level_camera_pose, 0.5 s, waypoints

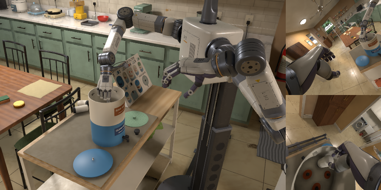R -163 679 1144, 0 100 1, 0 1 -100, 12, tips 15 28 124, 15 66 125, 7 44 74, -10 40 66, -21 39 60. L 115 343 662, -37 91 18, 82 41 -40, 50, tips 15 -14 125, 21 -79 125, 4 -79 125, -13 -80 121, -27 -82 110. Base. Camera 1776, 1 49 87, 100 -3 0
R459670536500600501500501400012t500500500i500500500m500500500r500500500l500500500 L529586416463591518582541460050t500500500i500500500m500500500r500500500l500500500 B500500500

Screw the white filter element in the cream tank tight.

R459670536500600501574501432012i499501500r500500501l501500500 L529586415463591518582541460050
